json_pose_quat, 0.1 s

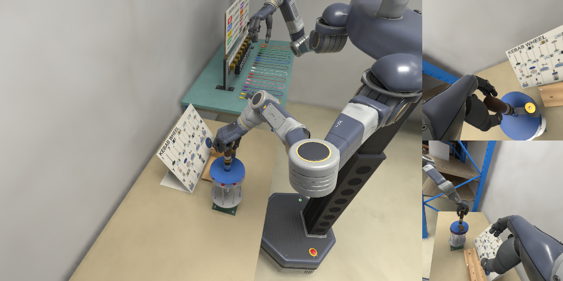R 332 -290 1372, 0 42 -91, 79 55 26, 56, tips 15 11 124, 24 82 125, 7 82 126, -10 40 66, -21 39 60. L 469 124 1127, -1 -1 -100, -99 -12 1, 36, tips 15 -21 124, 24 -72 126, 6 -72 126, -10 -40 66, -21 -39 60. Base. Camera 474 711 1753, 7 -71 -71, -100 -6 -4
{"right": {"position": [0.332, -0.290, 1.372], "rotation": [0.092, -0.433, -0.876, -0.192], "gripper": 0.056, "thumb": [0.015, 0.011, 0.124], "index": [0.024, 0.082, 0.125], "middle": [0.007, 0.082, 0.126], "ring": [-0.010, 0.040, 0.066], "little": [-0.021, 0.039, 0.060]}, "left": {"position": [0.469, 0.124, 1.127], "rotation": [0.005, 0.748, -0.664, 0.001], "gripper": 0.036, "thumb": [0.015, -0.021, 0.124], "index": [0.024, -0.072, 0.126], "middle": [0.006, -0.072, 0.126], "ring": [-0.010, -0.040, 0.066], "little": [-0.021, -0.039, 0.060]}, "base": [0.000, 0.000, 0.000]}

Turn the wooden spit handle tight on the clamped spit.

{"right": {"position": [0.332, -0.292, 1.371], "rotation": [0.093, -0.433, -0.876, -0.192], "middle": [0.007, 0.083, 0.126]}, "left": {"position": [0.469, 0.123, 1.126], "rotation": [0.002, 0.856, -0.518, -0.003], "index": [0.024, -0.071, 0.126], "little": [-0.021, -0.040, 0.059]}}
